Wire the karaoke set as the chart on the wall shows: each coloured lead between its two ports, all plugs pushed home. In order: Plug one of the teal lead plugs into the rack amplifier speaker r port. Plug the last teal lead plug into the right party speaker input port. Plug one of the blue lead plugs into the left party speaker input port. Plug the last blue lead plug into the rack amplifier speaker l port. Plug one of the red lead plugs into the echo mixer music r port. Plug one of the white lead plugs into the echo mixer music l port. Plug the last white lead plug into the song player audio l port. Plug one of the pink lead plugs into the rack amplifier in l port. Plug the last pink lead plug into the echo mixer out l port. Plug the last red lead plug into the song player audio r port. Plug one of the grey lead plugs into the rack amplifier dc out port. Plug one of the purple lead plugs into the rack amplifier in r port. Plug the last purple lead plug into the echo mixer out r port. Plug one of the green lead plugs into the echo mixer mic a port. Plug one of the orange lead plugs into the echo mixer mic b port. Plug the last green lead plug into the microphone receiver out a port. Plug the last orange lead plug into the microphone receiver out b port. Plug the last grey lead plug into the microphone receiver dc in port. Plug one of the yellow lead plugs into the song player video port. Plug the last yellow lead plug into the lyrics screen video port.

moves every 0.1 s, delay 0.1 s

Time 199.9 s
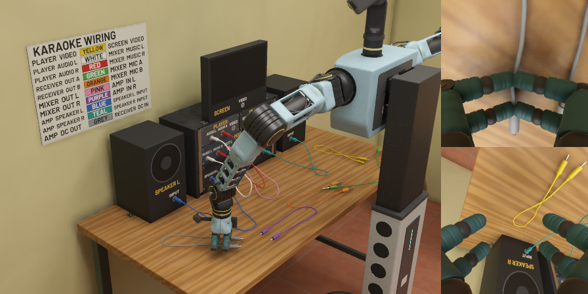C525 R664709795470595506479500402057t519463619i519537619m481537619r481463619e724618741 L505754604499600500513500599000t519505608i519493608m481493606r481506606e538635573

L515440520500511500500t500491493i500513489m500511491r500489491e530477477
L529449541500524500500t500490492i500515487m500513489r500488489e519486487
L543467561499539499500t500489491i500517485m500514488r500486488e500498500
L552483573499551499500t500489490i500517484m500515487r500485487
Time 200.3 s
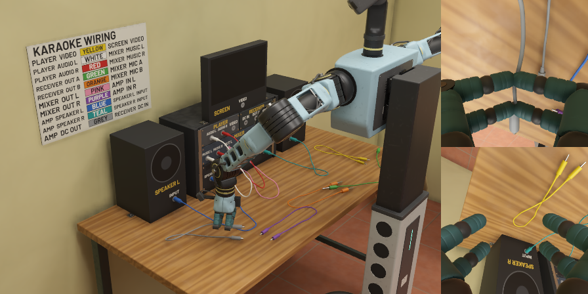C525 R665709795470595506479500402057t519463619i519537619m481537619r481463619e724618741 L509738610499600500524500597000t519505608i519493608m481493607r481506607e545630567

L558493579499559498500
L561498580500562498500
L563499579500562498500
L565499577500562499500e454534562
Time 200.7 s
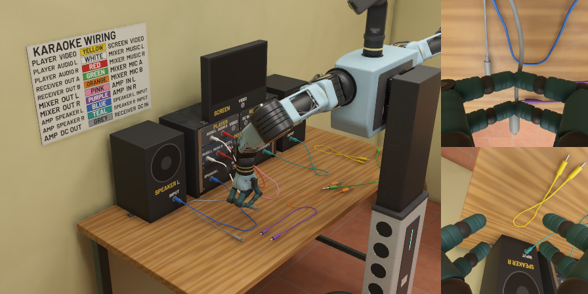C525 R664709795470595506479500402057t519463619i519537619m481537619r481463619e724618741 L529734638500600499581501558000t519505608i519494608m481493607r481506607e533637578

L565498575500562499500e457536576
L565498573500562499500e463535588
L565498570500562500500r500485486e473532598
L565498569500562500500e485528605
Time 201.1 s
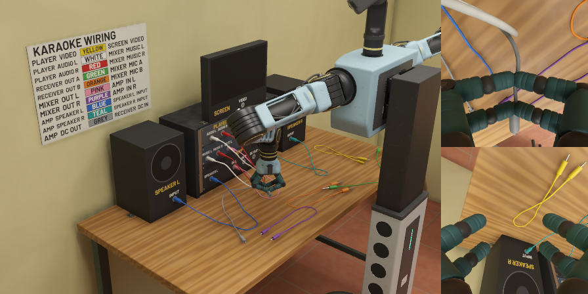C525 R664709795470595506479500402057t519463619i519537619m481537619r481463619e724618741 L548734660500600498600500500000t519505608i519494608m481493607r481506607e522646597

L565498567500562500500e498522608
L564498566500562500500
L562498565500562500500
L558498564500562500500
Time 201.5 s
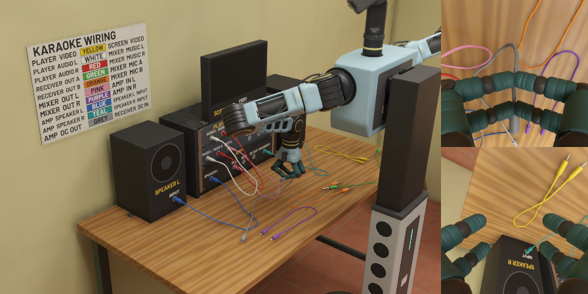C525 R664709795470595506479500402057t519463619i519537619m481537619r481463619e724618741 L571733685497600497569500428000t519505608i519494608m481493607r481506607e522656641

L543498567500562500500
L522498569501562500500e530488562
L490499566501562500500e518481540
L462500561501562500500t500488490e507478522
